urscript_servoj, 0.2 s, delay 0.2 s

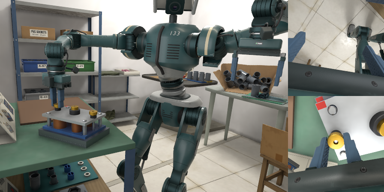R joints 90 43 -99 86 -90 82 38, 518 -240 116, -1 -1 -100, -9 100 -1, 28. L joints 30 114 -21 122 114 -88 21, 293 425 279, 0 0 -100, 0 -100 0, 110. Torso joints 380. Base. Camera 1037 505 361, -82 -53 -22, -55 83 5
servoj([1.5653, 0.7533, -1.7228, 1.5078, -1.5635, 1.4261, 0.6653]) # right
rq_move(189) # right
servoj([0.5169, 1.9983, -0.3632, 2.1252, 1.9842, -1.5345, 0.3625]) # left
rq_move(0) # left
set_torso([0.380])
set_base([0.000, 0.000, 0.0000])

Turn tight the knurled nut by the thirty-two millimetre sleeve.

servoj([1.5679, 0.7547, -1.7279, 1.5156, -1.5705, 1.4258, 1.5640]) # right
rq_move(255) # right
servoj([0.5185, 1.9989, -0.3655, 2.1262, 1.9839, -1.5333, 0.3624]) # left
